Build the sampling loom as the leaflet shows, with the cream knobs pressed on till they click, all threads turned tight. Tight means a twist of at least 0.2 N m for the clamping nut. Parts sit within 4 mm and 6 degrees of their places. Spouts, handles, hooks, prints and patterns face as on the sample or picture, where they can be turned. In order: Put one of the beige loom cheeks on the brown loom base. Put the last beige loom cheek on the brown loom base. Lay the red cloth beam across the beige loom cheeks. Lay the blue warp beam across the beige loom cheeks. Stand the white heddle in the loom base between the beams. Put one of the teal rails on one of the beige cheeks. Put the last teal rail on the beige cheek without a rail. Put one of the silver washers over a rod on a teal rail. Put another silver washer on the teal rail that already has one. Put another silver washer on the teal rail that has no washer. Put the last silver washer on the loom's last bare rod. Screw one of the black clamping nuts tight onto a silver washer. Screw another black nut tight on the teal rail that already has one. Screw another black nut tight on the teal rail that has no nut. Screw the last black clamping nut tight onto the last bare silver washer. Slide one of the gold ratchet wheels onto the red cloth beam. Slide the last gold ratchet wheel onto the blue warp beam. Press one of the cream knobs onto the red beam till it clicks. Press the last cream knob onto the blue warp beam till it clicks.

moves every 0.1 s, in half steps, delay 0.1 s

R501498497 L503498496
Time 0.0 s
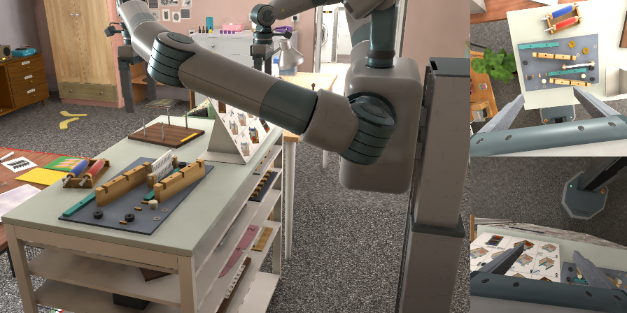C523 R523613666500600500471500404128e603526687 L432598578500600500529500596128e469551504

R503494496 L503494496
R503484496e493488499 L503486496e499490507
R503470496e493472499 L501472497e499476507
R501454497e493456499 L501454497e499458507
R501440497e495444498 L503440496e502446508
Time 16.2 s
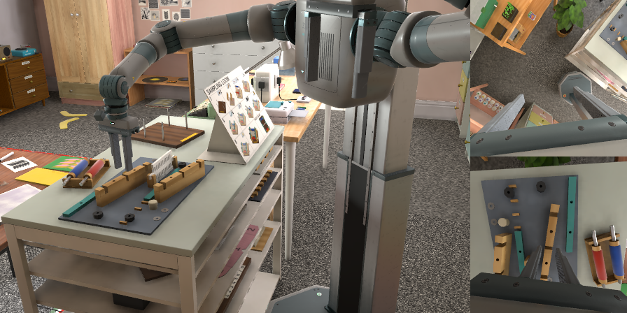C523 R407656598500600500413500550035e440563673 L546558460499600500455499589128e617528432

hold
L503498501
hold
hold
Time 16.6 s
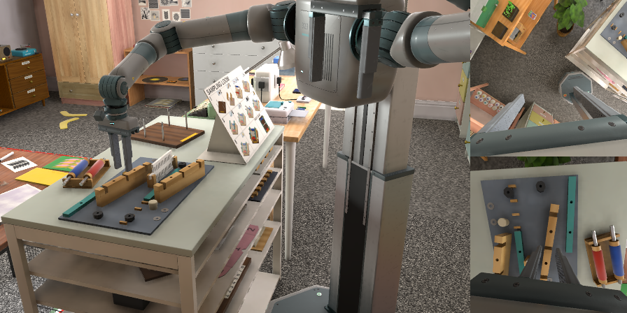C523 R407656598500600501413500550035e440563673 L547558460500600500455500589128e618529432

hold
L503498503
R499498504 L504496505
hold
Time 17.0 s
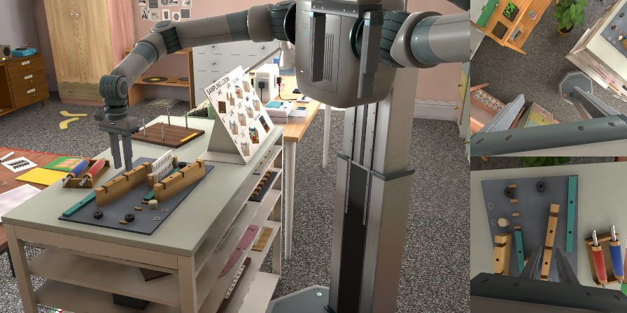C523 R407656598500600501413500550035e440563673 L547558459500600500455500589128e618529432

hold
hold
hold
R503520501
R503542501
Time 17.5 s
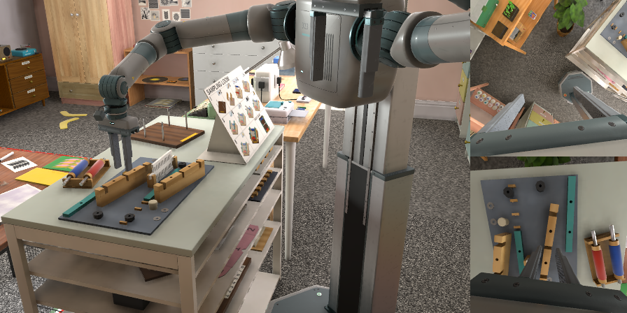C523 R407656599500600500413500550035e440563673 L547557460500600500455500589128e618529432

R505560502
R503562501498500501500
R503552501
R503538501
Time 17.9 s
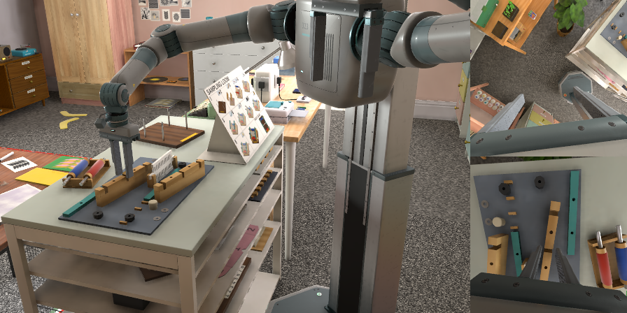C523 R407663599500600501413500550035e441567672 L547557460500600500455500589128e618529432

R503522501
hold
hold
R501500502500500500465
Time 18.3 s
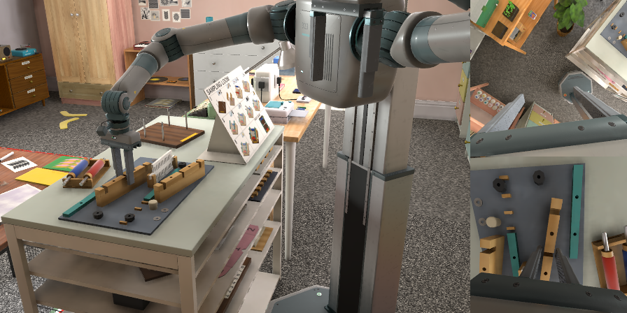C523 R407668599500600500413500550035e441570671 L547557460500600500455500589128e618529432

hold
hold
R501498502
hold
hold
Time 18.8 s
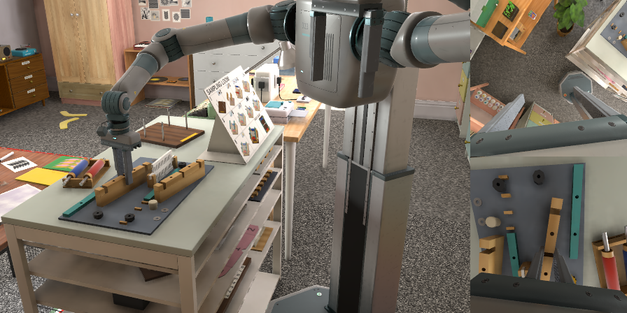C523 R407669599500600500413500550022e441570671 L547557460500600500455500589128e618529432

R501478502500498500500
R501456504500492500500
R500428513500480500500e498458518
R504414528500466500500
R504412556500456500500
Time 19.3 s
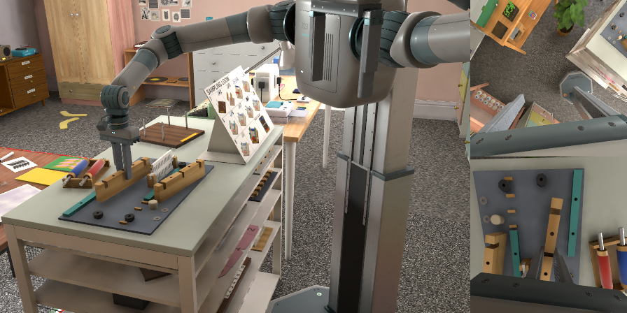C523 R407663600500600500411500545022e441567672 L547557460500600500455500589128e618529432

R506420585500452500500
R506436614500452500500
R506450633499454498500
R508462645499454498500
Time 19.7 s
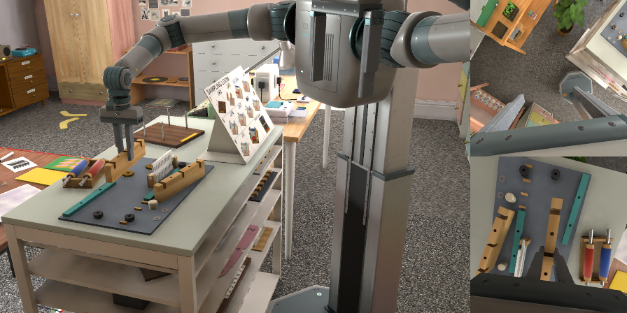C523 R408651612499600500402499522022e444560683 L547557460500600500455500589128e618529432

R508468650499454498500
R507472650500452500500
R506474652500452500500
R508474652500452500500
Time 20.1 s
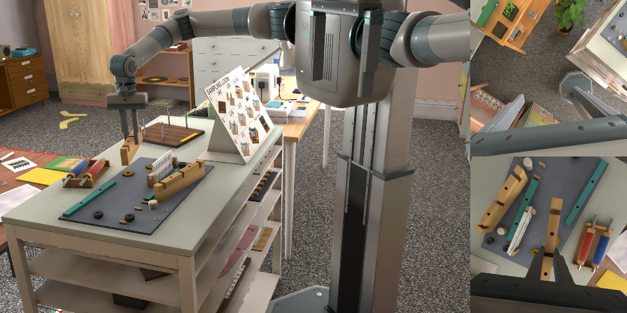C523 R408647634500600499400500497022e453556701 L547557460500600500455500589128e618529432

R508474652500452500500
R508474652500452500500
R508474652502450499500
R508474652502450499500
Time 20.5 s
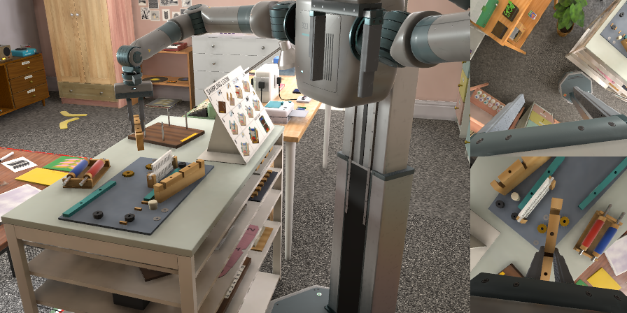C523 R409643657500600499404500472022e464554716 L547557460500600500455500589128e618529432

R508474652502450499500
R508474652500452500500
R508474652501452502500
R506474652501454502500
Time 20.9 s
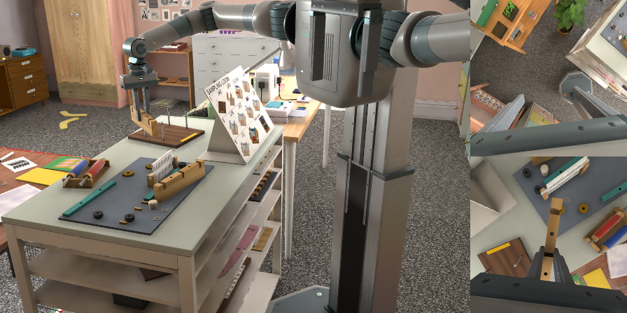C523 R410640680501600499415500448022e476552727 L547557460500600500455500589128e618529432

R507476650501454502500
R508484645500454500500
R507496637500454500500
R507512612500454500500
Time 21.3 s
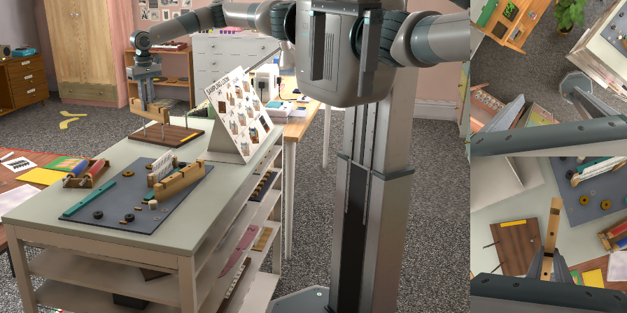C523 R411637703500600499430500429022e487550734 L547557460500600500455500589128e618529432

R506528585503456501500
R504534549503464501500
R505534526503476501500
R503526509
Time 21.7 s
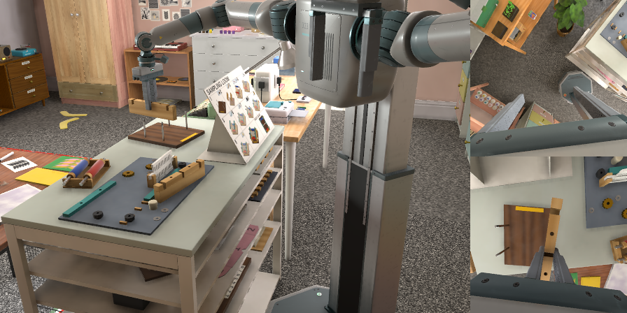C523 R411641716500600500447500415022e490549736 L547557460500600500455500589128e618529432

R503518501500494500500
hold
hold
hold
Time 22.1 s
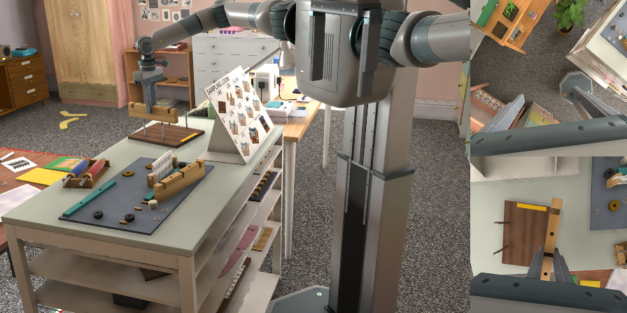C523 R411645717501600500450500413022e489550736 L547557460500600500455500589128e618529432

hold
hold
hold
hold
R503494497
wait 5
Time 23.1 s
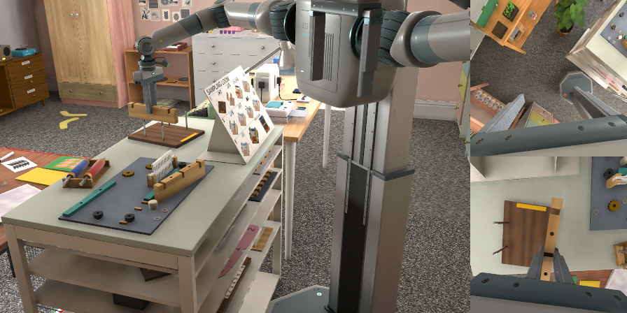C523 R411645716501600500450500413022e489550736 L547557460500600500455500589128e618529432

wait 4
R502500499
R499504498501500502500
R499508498
R501510497
R502510499
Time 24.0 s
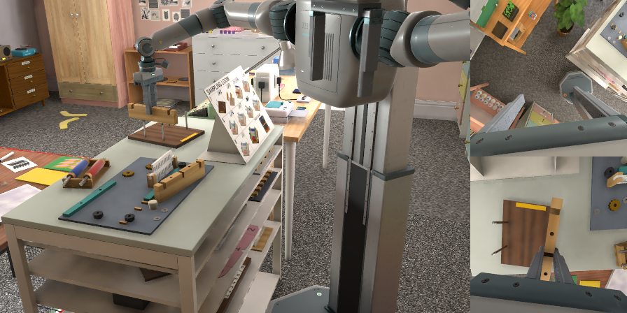C523 R411646716500600500450500413022e489550736 L547557460500600500455500589128e618529432

R504510499
R502510499
R502510499
R503510501
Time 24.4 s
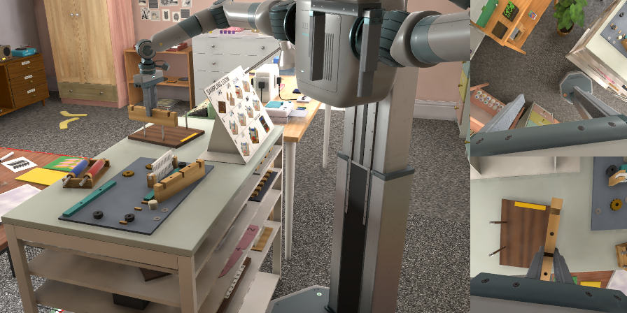C523 R411648716500600500450500413022e489550735 L547557460500600500455500589128e618529432

R504510501
R504508501
hold
hold
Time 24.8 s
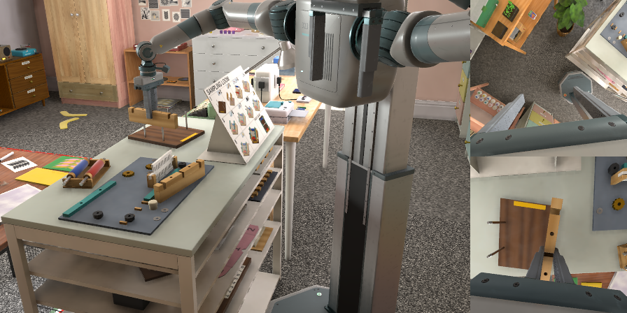C523 R411650716500600500450500413022e488551735 L547557460500600500455500589128e618529432

hold
hold
R502516499
R502538499
R502560499
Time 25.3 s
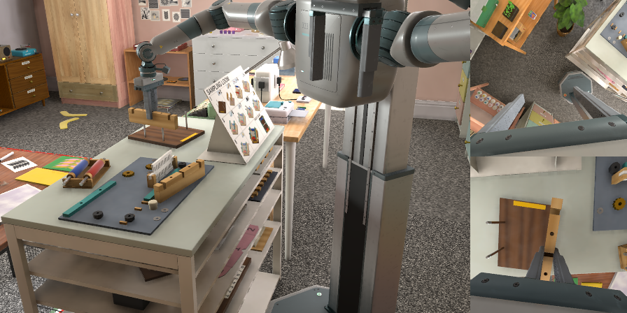C523 R411652716500600500450500413022e488551735 L547557460500600500455500589128e618529432

R502570499
R502562499
R504550501
R504534499
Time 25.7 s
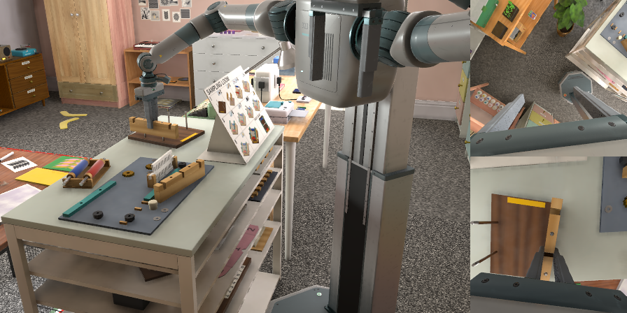C523 R411662716500600500450500413022e484553732 L547557460500600500455500589128e618529432

R504522499
hold
R502504499
hold
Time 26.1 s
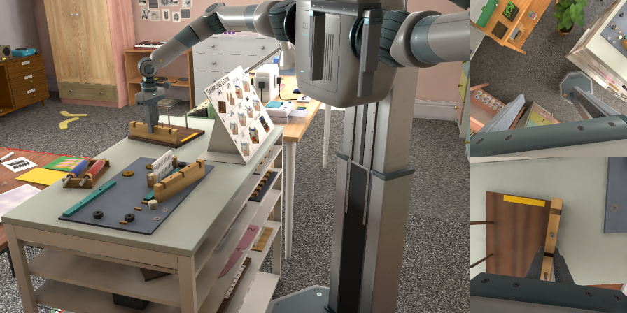C523 R411666716500600500450500413022e483554731 L547557460500600500455500589128e618529432

hold
hold
R504496499500500500512
hold
hold
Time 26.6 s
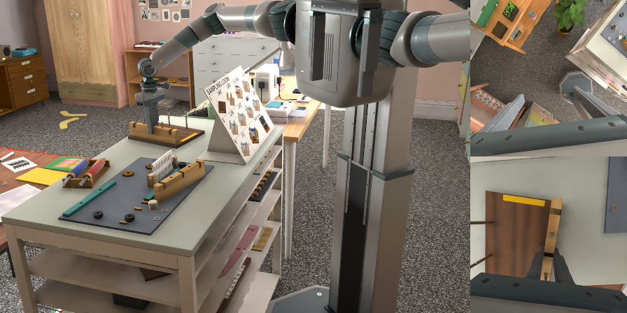C523 R411666716500600500450500413031e482555731 L547557460500600500455500589128e618529432

R502498499
hold
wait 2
R503474501
R504448499
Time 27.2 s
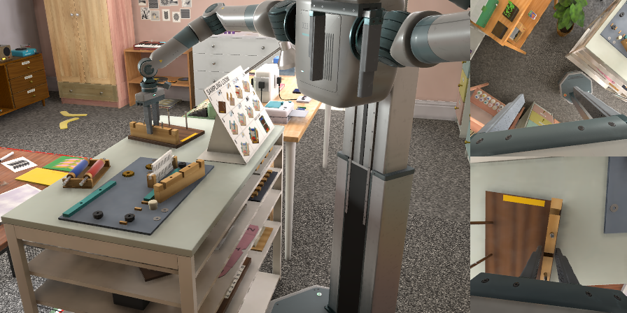C523 R411666716500600500450500413034e482555731 L547557460500600500455500589128e618529432

R504416494500512500500
R508396487500526500500
R514394466500540500500
R523406439500548500500
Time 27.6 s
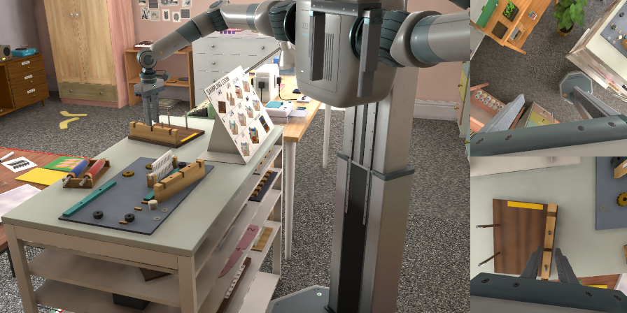C523 R411655715500600500444500417034e486552734 L547557460500600500455500589128e618529432

R533430406500550500500
R542454382500550500500
R548474363500550500500
R551488353500550500500
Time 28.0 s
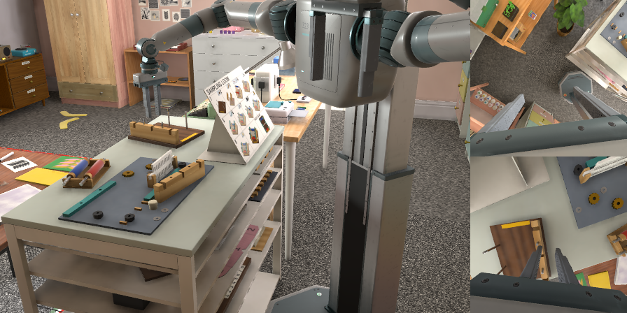C523 R416644701499600500425500434034e489550736 L547557460500600500455500589128e617529432

R554498350499552498500
R553500348499552498500
R553502348497552499500
R555502348498550501500e439516458
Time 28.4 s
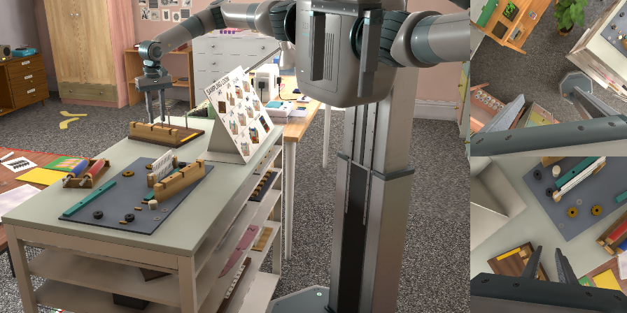C523 R423644679500600501410500456034e485551733 L547557460500600500455500589128e617529432

R555502348498550501500e432516450
R555502348498550501500e423516438
R553502348500552500500
R553502348500552500500
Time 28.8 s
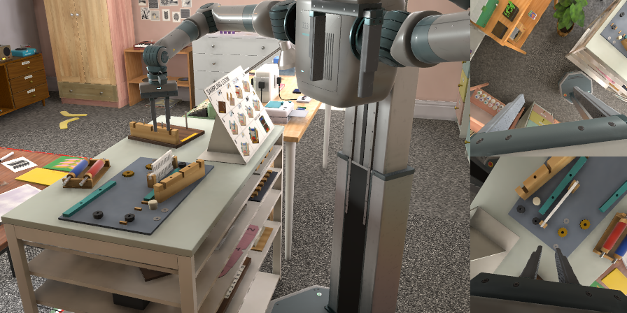C523 R431645655499600500402500481034e476554726 L547557460500600500455500589128e618529432

R553502348499552498500
R555504348497550499500
R555504348497550499500
R553504348498548501500e414530380
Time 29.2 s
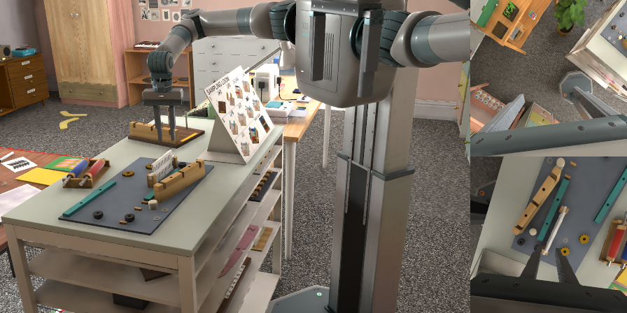C523 R439645632500600501400500508034e463558714 L547557460500600500455500589128e618529432

R552510351500548500500
R550518358500548500500
R545530379498548501500
R536542407498546501500
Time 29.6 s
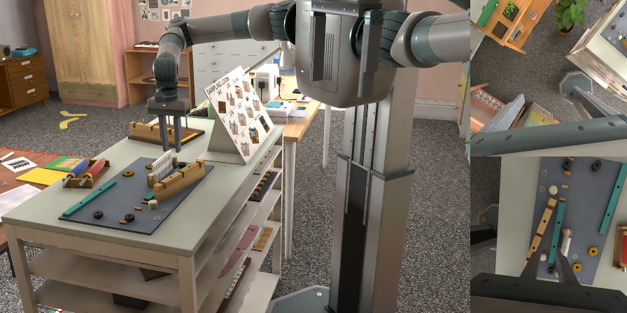C523 R446647610500600501405500532034e450563695 L547557460500600500455500589128e618529432

R523548443498538501500
R513544470498528501500
R505534490
R502524499
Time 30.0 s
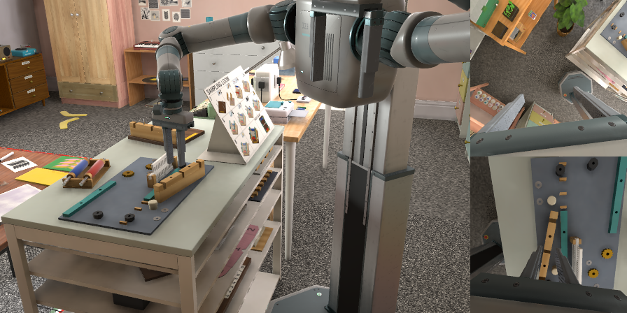C523 R450654600500600500413500550034e445569684 L547557460500600500455500589128e618529432

hold
hold
hold
hold
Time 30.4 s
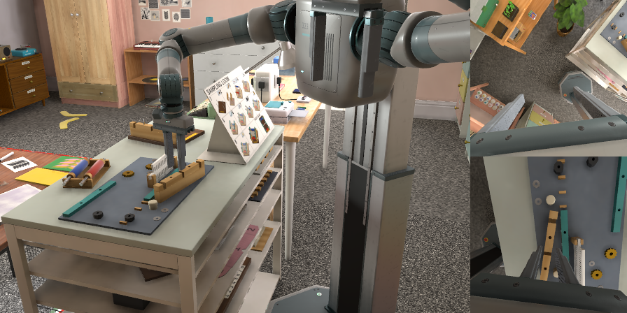C523 R450656600500600500414500552034e446571683 L547557460500600500455500589128e618529432

hold
hold
R501500502
R501500504
hold
R501500504
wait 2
R503520501
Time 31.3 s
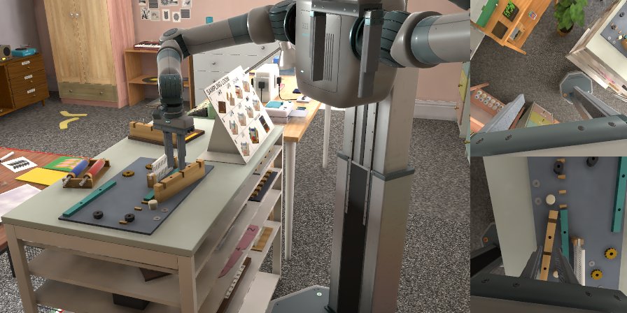C523 R450657600500600500414500552034e446571684 L547557460500600500455500589128e618529432

R503540501
R503558501
R503560503
R503550501
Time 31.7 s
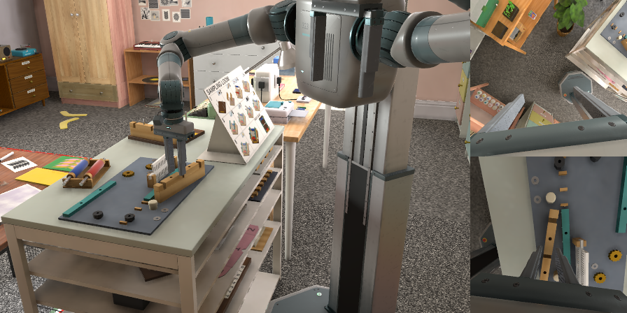C523 R450663600500600500414500552034e446574683 L547557460500600500455500589128e618529432

R503536501
R501522502
hold
hold
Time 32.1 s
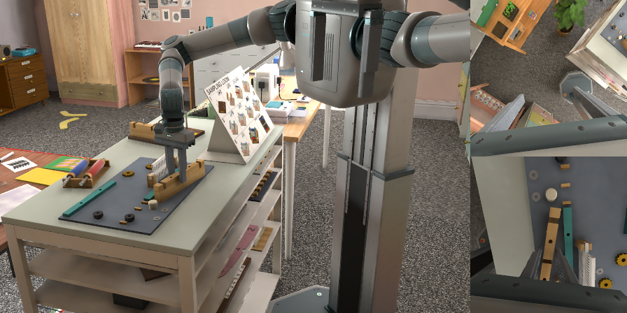C523 R450668600500600500414500552034e447577682 L547557460500600500455500589128e618529432

R503500501500500500466
hold
hold
R501498502
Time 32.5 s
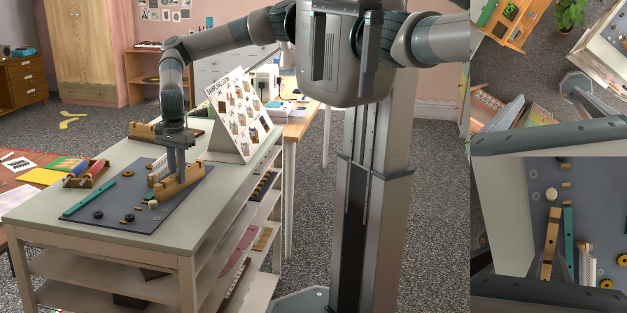C523 R450669600500600500414500552022e447578682 L547557460500600500455500589128e618529432

Re496494495
hold
hold
hold
hold
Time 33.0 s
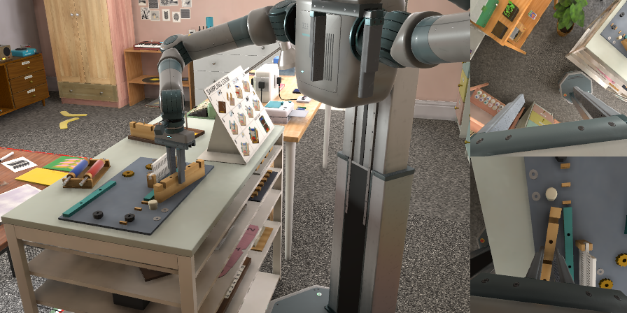C523 R450669600500600500414500552022e447577682 L547557460500600500455500589128e618529432

R501478502500504500500
R499454504500508500500
R495420517500518500500
R490398533500528500500
R482392563500536500500
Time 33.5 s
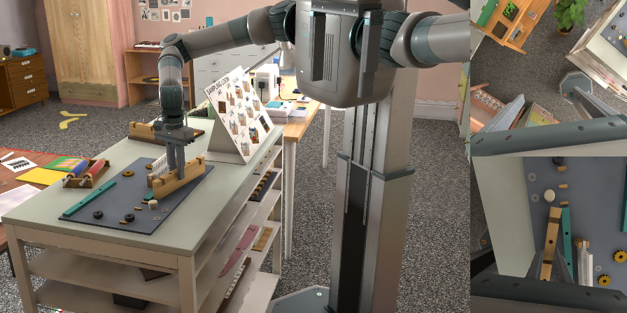C523 R449664600500600500416500555022e447575683 L547557460500600500455500589128e618529432

R470398591500538500500
R463414612500538500500e547438606
R457428627500536500500e560442611
R457440633500536500500e568444610
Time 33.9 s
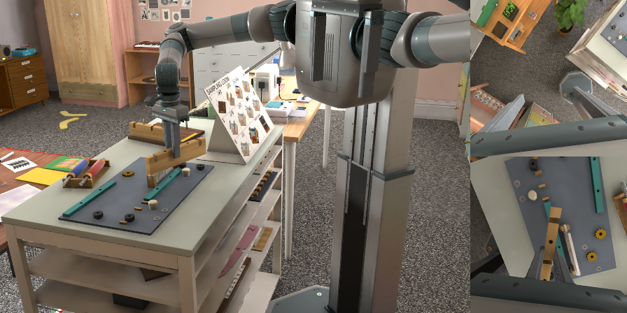C523 R446649612500600500428500570022e451566696 L547557460500600500455500589128e618529432

R457446640502536499500
R461452643502538499500
R464458646502538499500
R469464648501538502500
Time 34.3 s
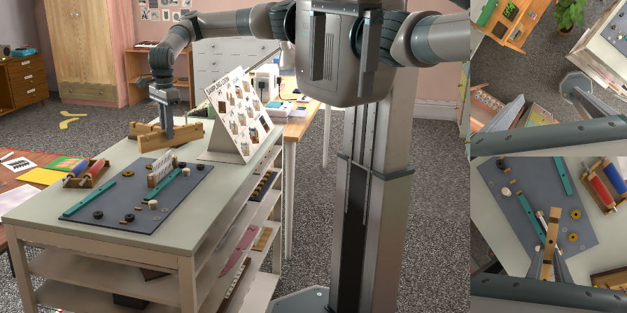C523 R439640632500600500443500582022e462558713 L547557460500600500455500589128e618529432

R473468649501538502500
R478474651501538502500
R483478652500538500500
R485484653500538500500
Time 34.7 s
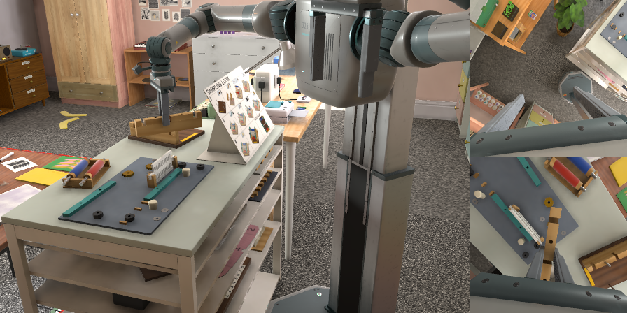C523 R434636654500600500460500592022e477553727 L547557460500600500455500589128e618529432

R490490654502538499500
R492494655502538499500
R494496654503538501500e578478543
R494494654501538502500e574486538
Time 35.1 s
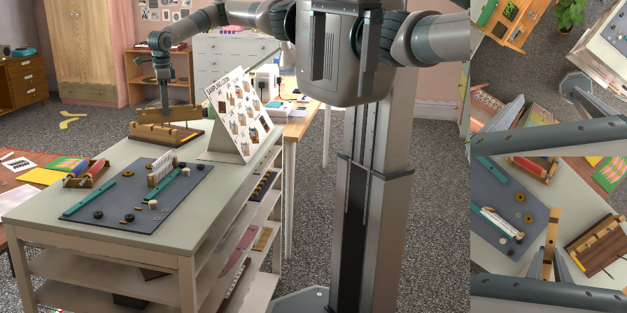C523 R432634678500600500479500598022e491548737 L547557460500600500455500589128e618529432

R496496654501536502500
R496494654500536500500
R496496654502536499500
R497496656502538499500
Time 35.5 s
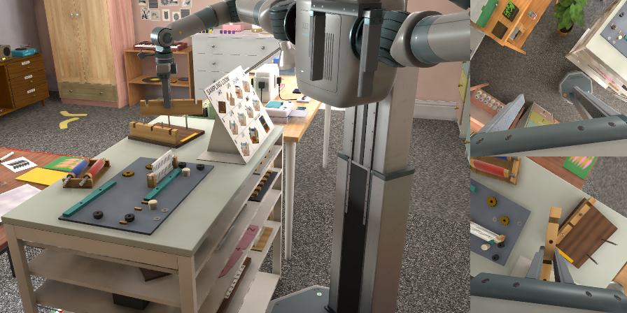C523 R430634701500600500499500600022e503546742 L547557460500600500455500589128e618529432

R496496654503538501500
R496496654503536501500
R496496654503536501500e522498507
R496502654501534502500e512504504
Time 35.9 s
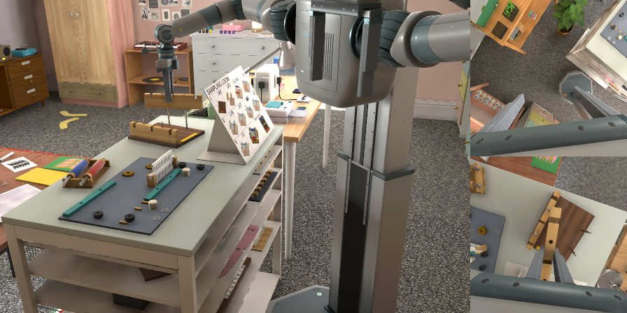C523 R429634724500600500519500598022e509543744 L547557460500600500455500589128e617529432

R496510647501534502500
R497526626501536502500
R498540598503536501500
R500544561502530499500
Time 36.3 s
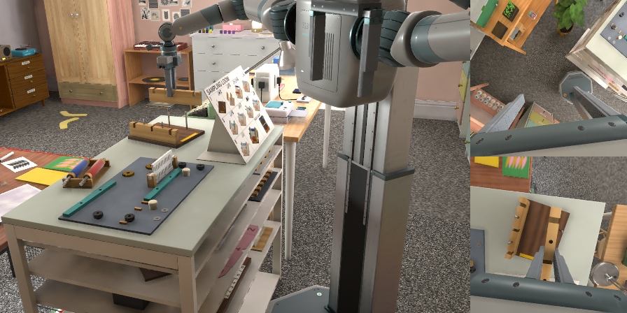C523 R428636747499600499536501593022e510544745 L547557460500600500455500589128e617529432

R502540531502520499500
R504528511
R503518501
hold
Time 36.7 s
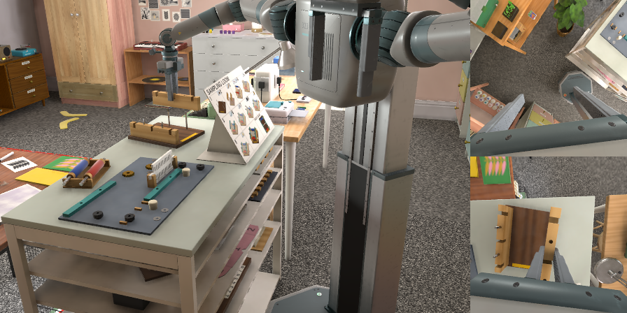C523 R428643755500600500548500588022e507545744 L547557460500600500455500589128e617529432

hold
R504498499
hold
hold
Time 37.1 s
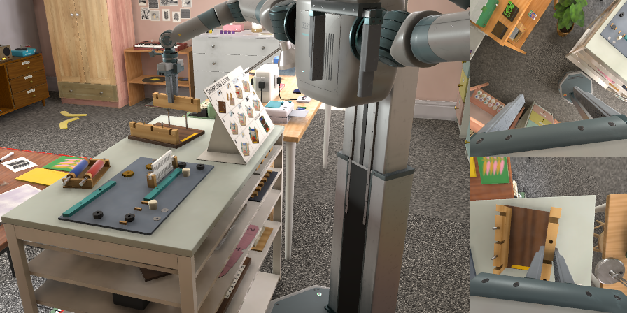C523 R428645755500600500549500587022e506545743 L547557460500600500455500589128e617529432

hold
hold
hold
R504494499
R505494496
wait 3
